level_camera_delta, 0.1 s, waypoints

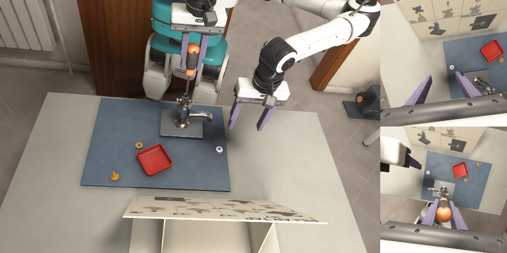R 66 514 604, 0 100 0, -100 0 -5, 32. L 243 630 496, 0 100 0, -100 0 -1, 76. Base. Camera 811, 10 79 60, 99 -12 0

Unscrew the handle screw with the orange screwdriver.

R500501500500405500468 L500500499500500500500 B500500500
